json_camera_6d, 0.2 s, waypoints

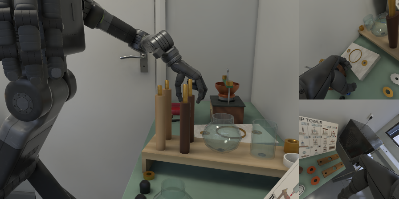R -110 -43 276, 2 96 27, 36 24 -90, 96, tips 15 -12 123, 21 106 124, 4 106 125, -13 107 122, -28 104 102. L 142 -3 907, 4 96 27, -95 -5 32, 47, tips 15 -16 124, 24 -78 126, 6 -78 126, -10 -40 66, -22 -39 59. Base. Camera 377, -3 -96 -26
{"right": {"position": [-0.110, -0.043, 0.276], "rotation": [0.931, -0.118, 0.345, 0.364, 0.240, -0.900], "gripper": 0.096, "thumb": [0.015, -0.012, 0.123], "index": [0.021, 0.106, 0.124], "middle": [0.004, 0.106, 0.125], "ring": [-0.013, 0.107, 0.122], "little": [-0.028, 0.104, 0.102]}, "left": {"position": [0.142, -0.003, 0.907], "rotation": [-0.321, 0.268, -0.908, -0.946, -0.051, 0.320], "gripper": 0.047, "thumb": [0.015, -0.016, 0.124], "index": [0.024, -0.078, 0.126], "middle": [0.006, -0.078, 0.126], "ring": [-0.010, -0.040, 0.066], "little": [-0.022, -0.039, 0.059]}, "base": [0.000, 0.000, 0.000]}

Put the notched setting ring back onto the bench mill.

{"right": {"position": [-0.110, -0.043, 0.277], "rotation": [0.931, -0.118, 0.345, 0.364, 0.240, -0.900], "gripper": 0.096, "thumb": [0.015, -0.012, 0.123], "index": [0.021, 0.106, 0.124], "middle": [0.004, 0.106, 0.125], "ring": [-0.013, 0.107, 0.122], "little": [-0.028, 0.104, 0.102]}, "left": {"position": [0.106, 0.043, 0.879], "rotation": [-0.363, 0.258, -0.895, -0.932, -0.071, 0.357], "gripper": 0.047, "thumb": [0.015, -0.016, 0.124], "index": [0.024, -0.078, 0.126], "middle": [0.006, -0.078, 0.126], "ring": [-0.010, -0.040, 0.065], "little": [-0.021, -0.039, 0.059]}, "base": [0.000, 0.000, -0.001]}
